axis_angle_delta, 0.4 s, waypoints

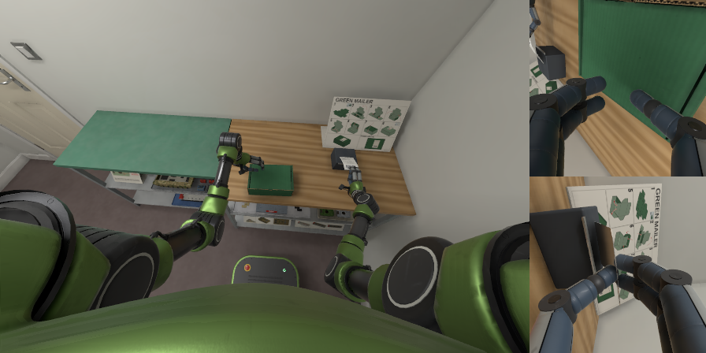R 622 -423 911, 100 -3 0, 0 0 100, 0, tips 0 -8 144, 12 5 146, -12 5 146. L 579 66 942, 8 -70 -71, -8 70 -71, 24, tips 0 21 145, 12 -20 146, -12 -20 147. Base. Camera 99 3 1702, 49 3 -87, 7 -100 0

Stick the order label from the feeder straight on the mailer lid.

right position: -1.8 0.1 4.9; rotation: 0.98 0.17 -0.01 0.2; thumb: 0.0 0.9 -0.4; index: 0.0 -0.7 -0.3; middle: 0.0 -0.7 -0.4
left position: 0.1 0.0 0.0; gripper: 2.5; thumb: 0.0 0.0 0.0; index: 0.0 -0.1 0.0; middle: 0.0 0.0 0.0
base: 0.0 0.1 0.0
